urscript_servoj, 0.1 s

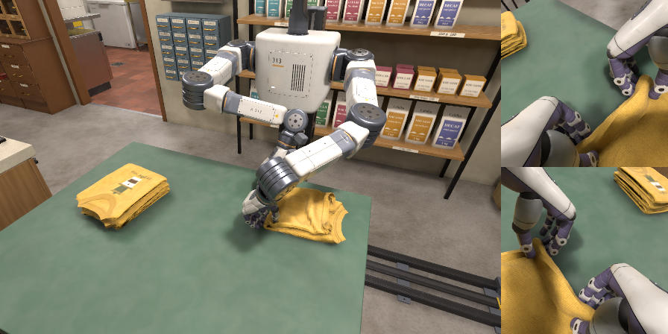R joints 86 2 -99 97 62 -96 161, 486 89 21, 11 35 -93, 52 -82 -25, 15, tips 16 30 125, 21 59 126, 4 61 125, -12 61 122, -28 64 110. L joints 79 13 -79 45 102 -93 -65, 606 95 20, -20 31 -93, 23 94 26, 13, tips 16 -30 125, 21 -57 126, 4 -58 126, -12 -60 121, -27 -58 109. Torso joints 583. Base. Camera 1149 258 592, -76 -31 -58, -37 93 0
servoj([1.4976, 0.0344, -1.7344, 1.6915, 1.0876, -1.6802, 2.8129]) # right
rq_move(216) # right
set_thumb([0.016, 0.030, 0.125]) # right
set_index([0.021, 0.059, 0.126]) # right
set_middle([0.004, 0.061, 0.125]) # right
set_ring([-0.012, 0.061, 0.122]) # right
set_little([-0.028, 0.064, 0.110]) # right
servoj([1.3740, 0.2205, -1.3857, 0.7798, 1.7790, -1.6270, -1.1411]) # left
rq_move(221) # left
set_thumb([0.016, -0.030, 0.125]) # left
set_index([0.021, -0.057, 0.126]) # left
set_middle([0.004, -0.058, 0.126]) # left
set_ring([-0.012, -0.060, 0.121]) # left
set_little([-0.027, -0.058, 0.109]) # left
set_torso([0.583])
set_base([0.000, 0.000, 0.0000])

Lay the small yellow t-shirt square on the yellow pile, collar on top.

servoj([1.5021, 0.0594, -1.7376, 1.7201, 1.0875, -1.6284, 2.8386]) # right
rq_move(255) # right
set_thumb([0.015, 0.036, 0.125]) # right
set_index([0.021, 0.051, 0.125]) # right
set_middle([0.004, 0.056, 0.125]) # right
set_ring([-0.012, 0.056, 0.122]) # right
set_little([-0.028, 0.058, 0.110]) # right
servoj([1.3900, 0.1902, -1.4182, 0.7491, 1.7459, -1.6498, -1.1231]) # left
rq_move(255) # left
set_thumb([0.015, -0.037, 0.124]) # left
set_index([0.021, -0.050, 0.125]) # left
set_middle([0.004, -0.052, 0.125]) # left
set_ring([-0.012, -0.056, 0.121]) # left
set_little([-0.028, -0.054, 0.109]) # left
